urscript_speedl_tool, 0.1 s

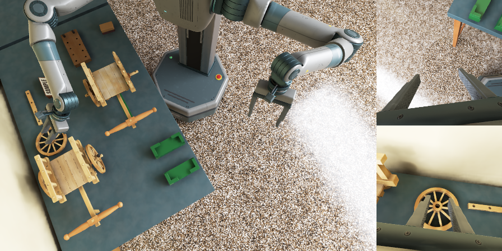R -633 1065 297, -62 71 -34, -48 0 88, 46. L 293 917 329, -2 95 -30, -90 11 41, 100. Base. Camera 1136, 0 95 31, 100 0 0

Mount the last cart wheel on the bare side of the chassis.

speedl(in_tool([-0.032, -0.009, 0.038, 0.00, 0.00, 0.00]), a=5) # right
rq_move(164) # right
speedl(in_tool([0.000, 0.000, 0.000, 0.00, 0.00, 0.00]), a=5) # left
rq_move(56) # left
set_base([0.000, 0.000, 0.00])
